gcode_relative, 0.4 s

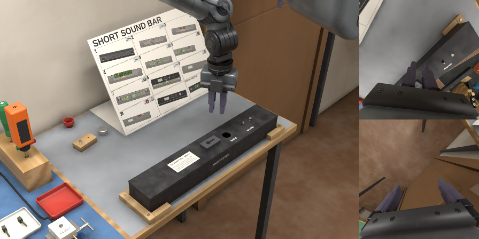R 580 -330 237, 0 0 -100, 36 93 0, 94. L 286 151 115, 0 0 -100, -65 -76 0, 20. Base. Camera -614 724 835, 73 -37 -58, -45 -89 0

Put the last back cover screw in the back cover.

T2 G91 G1 X32.5 Y84.6 Z-10.1 A0.3 B-0.2 C31.0 S19.7
